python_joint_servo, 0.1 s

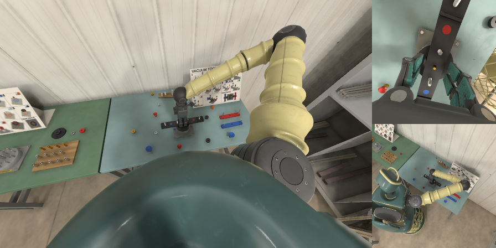R joints 106 61 47 129 77 63 0, 531 -280 111, 0 0 -100, -94 35 0, 60. Torso joints 827. Base. Head -33 57. Camera 110 -40 803, 46 -30 -84, -54 -84 0
arm.servo_j([1.854, 1.059, 0.819, 2.257, 1.346, 1.093, -0.008])
arm.gripper.move(0.060)
torso.move(0.827)
base.move(0.000, 0.000, 0.000)
head.move(-0.573, 0.988)

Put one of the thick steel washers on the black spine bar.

arm.servo_j([1.882, 1.015, 0.864, 2.263, 1.410, 1.126, 0.017])
arm.gripper.move(0.038)
torso.move(0.823)
head.move(-0.572, 0.988)
